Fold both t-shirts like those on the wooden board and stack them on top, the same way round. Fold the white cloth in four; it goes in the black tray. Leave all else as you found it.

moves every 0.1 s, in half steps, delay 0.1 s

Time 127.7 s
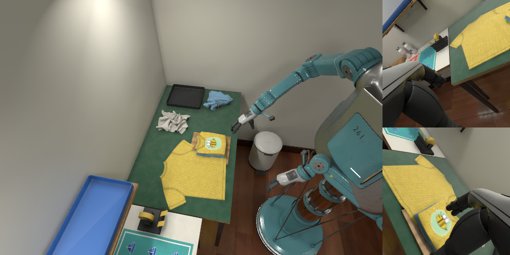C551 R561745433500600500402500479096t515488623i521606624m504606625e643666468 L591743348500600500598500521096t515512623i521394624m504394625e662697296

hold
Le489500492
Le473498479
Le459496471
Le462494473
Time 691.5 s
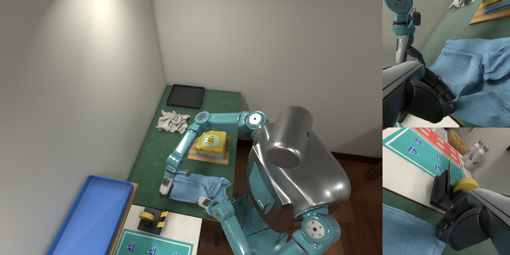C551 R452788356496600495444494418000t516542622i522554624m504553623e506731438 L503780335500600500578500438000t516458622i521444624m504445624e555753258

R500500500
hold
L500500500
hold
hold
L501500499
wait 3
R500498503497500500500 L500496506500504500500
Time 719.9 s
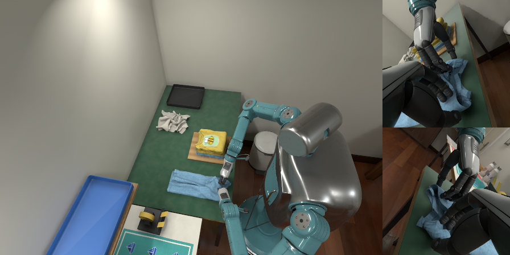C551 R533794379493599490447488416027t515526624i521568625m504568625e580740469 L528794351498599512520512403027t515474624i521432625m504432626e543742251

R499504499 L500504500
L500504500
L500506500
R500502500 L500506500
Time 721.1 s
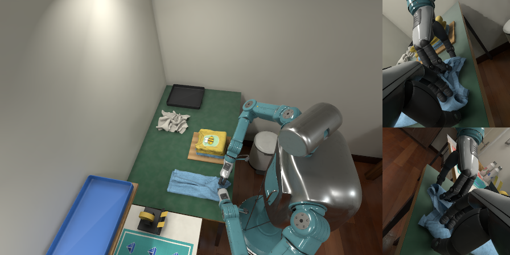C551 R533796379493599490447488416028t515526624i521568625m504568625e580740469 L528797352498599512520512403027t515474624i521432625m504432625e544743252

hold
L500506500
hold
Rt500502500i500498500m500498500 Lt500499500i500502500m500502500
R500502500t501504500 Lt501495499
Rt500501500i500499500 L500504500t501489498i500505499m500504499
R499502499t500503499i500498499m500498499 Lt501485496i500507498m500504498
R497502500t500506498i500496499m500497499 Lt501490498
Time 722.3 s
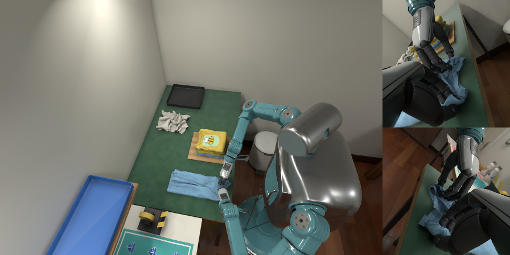C551 R533796379493599490447488416016t515533623i521563624m504564625e580741469 L528797352498599512520512403011t516463623i521439624m504436624e544743252

Rt500499500 Lt500503501
Rt500498500i500501500 L500504500i500498501m500500501
R500502500i500501501 Lt499503501
hold
R500504500t500498501
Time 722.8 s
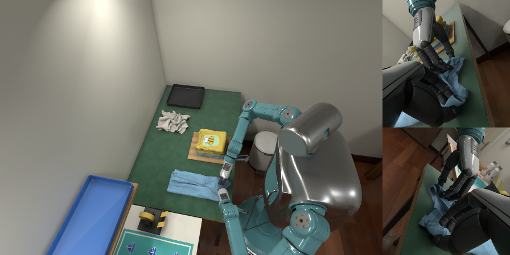C551 R533797379493599490447488416017t515532623i521564625m504564625e580741468 L528797352498599512520512403014t516466623i521437625m504437625e544743252

hold
Rm500500501
Lt500503501
R500502500
Rt500499500i500498500m500498500 Li500501500m500501500
Rt500503499 L499504499t500499500
Rt501508498i500494499m500497499 Lt500495499i500504499m500503499
Rt501511497i500493498m500496498 Lt500492498i500505499m500503499
Rt501511497i500493497 Lt501491497i500506498m500504498
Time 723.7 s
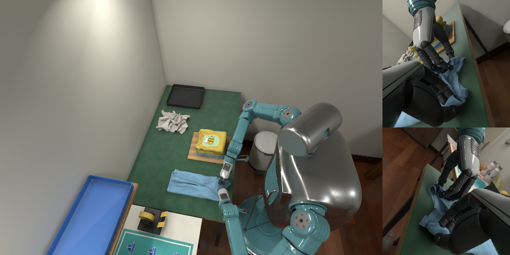C551 R533797379493599490447488416010t516536623i521560625m504563625e580741468 L528797352498599512520512403010t516464623i521439625m504438625e544743252

R501504501t501511496i500493497m501495498 L501502499t501489496i499508497m500505498
hold
R500502500 L501504499
L500504500i500506498
Rt501506498
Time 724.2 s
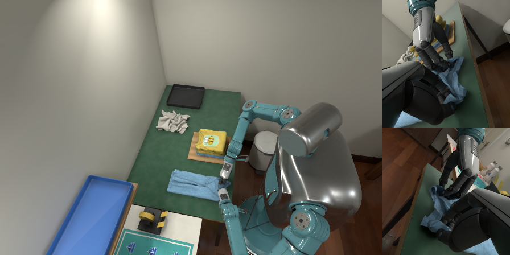C551 R533797379493599490447488416001t516542621i521557623m505560623e580741468 L528797352498599512520512403002t516458621i520442623m504441623e544743252

R500504500t500505499i499495499m500497500 Lt501494498m500503500
Rt500504499i499496499 Lt501495499i500505499
Rt501506498i499494499 L500504500t501493498i500506499
Rt501509497i500492498m500496499 Lt501491497i500507498m500504499
Lt501490496i499508497
Rt501510496m500495499 Lt501489496m500505499
R501502501t501511496i499492497
R501504501 L500504497
Ri499491497 Li500508497
Li500509497
hold
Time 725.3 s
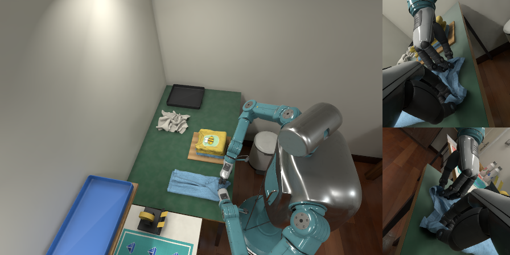C551 R533797379493599490447488416000t516542622i521556625m504558624e580741468 L528797352498599512520513403001t515459622i521443624m504442625e544743252

Rm500495498
R500504503t501512495
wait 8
R499492501 L499492499
R496478501 L496480499
R494470500 L493470501t501488496m501505498
R496470501t502512496 L494468503
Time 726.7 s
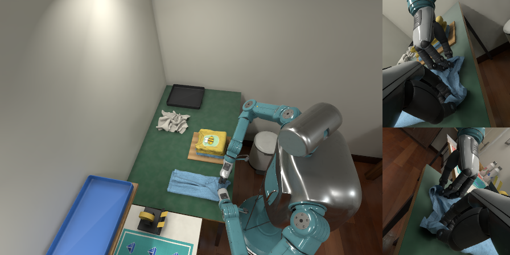C551 R532795379493599490447488416000t515542622i521556625m504556624e579740469 L527795352498599512520512403001t515459622i521443624m504442625e544742252

R496470501 L496468501
R494470500m500496499 L496472501i500510497m500505498
R497482500i499490496 L497482500
Rt502512495
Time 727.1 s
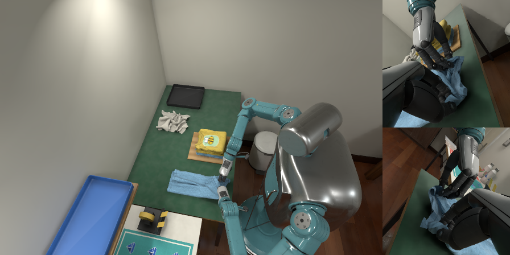C551 R531789379493599490447488416000t515543622i521556625m504556624e578738470 L526789352498599512520512403001t516458623i521443625m505442625e542740251

Rm501496498 Lt501487495i499510496m500506498
Ri499489496
hold
R497494500 L499494501i499511496
R492482503 L493482501
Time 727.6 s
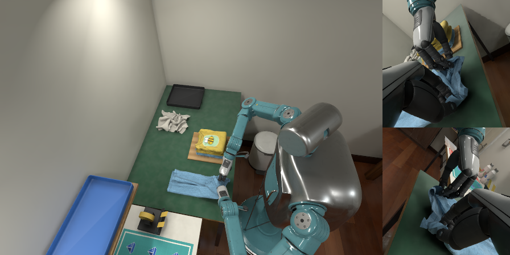C551 R531788379493599490447488416000t515543623i521556625m505556624e578737470 L526788352498599512520512403001t516459623i521443625m504443625e541740251

R486468506 L487468501
R482458507499500499500 L480458503
R476454507 L476452504
R472454509 L472452506
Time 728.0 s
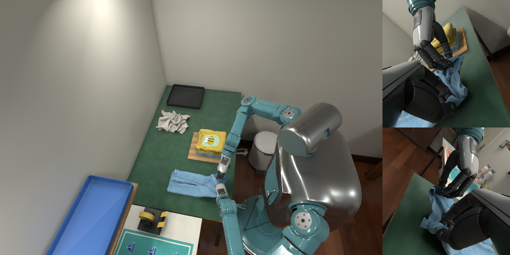C551 R528781380494599490447488416000t515543623i521556625m505556624e576734470 L523781352498599512520512403001t515459623i520443625m504443625e539737252

R469456509 L468454507
R465458507 L463458509
R460464509499500499500 L462464510
R460470509499500496500 L463470509499500496500
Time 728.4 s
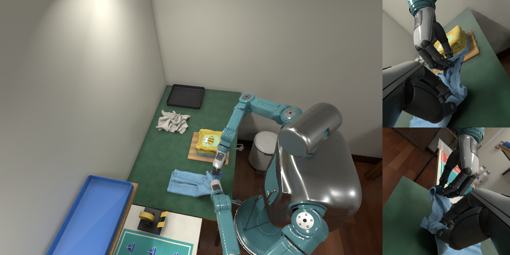C551 R521772382494599489447488416000t515543623i521556625m505555624e572729471 L516771354498599512520512403001t515459623i520443625m504444625e535733254

R466478509499500493500 L468478507499500493500
R473484507499500493500 L472486506499500493500
R482492504 L480492503
R492496503 L492496503
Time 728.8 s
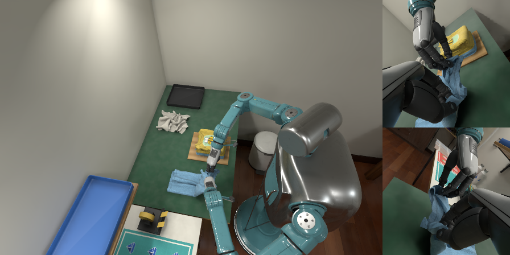C551 R515767383498599488446489416000t515543623i521556625m505555624e568726469 L510767355502599511520510403001t515459623i520443625m504444625e531730257

hold
hold
hold
hold
B505500500
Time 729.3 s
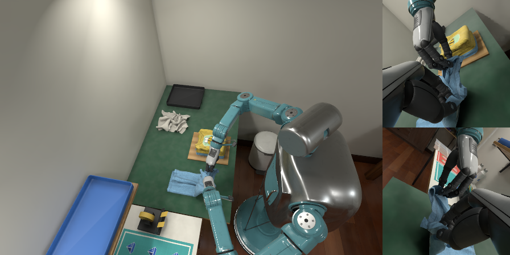C551 R514767384498599488446489416000t515543623i521556625m505555624e568725469 L509767356502599511520510403001t515459623i520443625m504444625e530730258

B517499500
B532499500
L493504501500500497500 B544499500
B548498500
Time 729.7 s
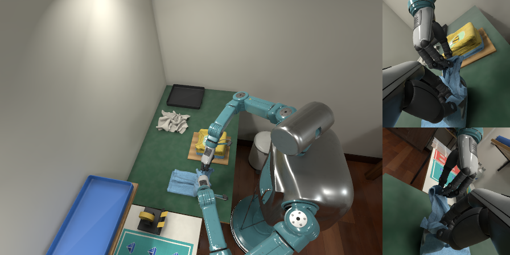C551 R505767386498599488446489416000t515543623i521556625m505555624e561725471 L500767358502599511520510403001t515459623i520443625m504444625e524730259

B542498500
B529499500
R504498499 B512500500
hold
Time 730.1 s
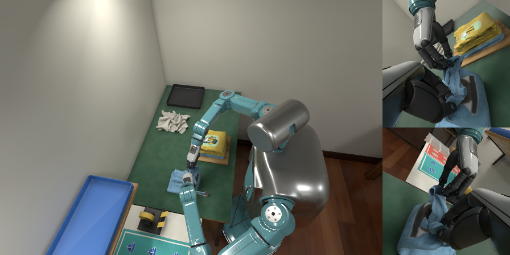C551 R488767389499599488446489416000t515543623i521556625m505555624e543725475 L483768361503599511520510403000t515459623i520443625m504444625e506730263

hold
hold
hold
hold
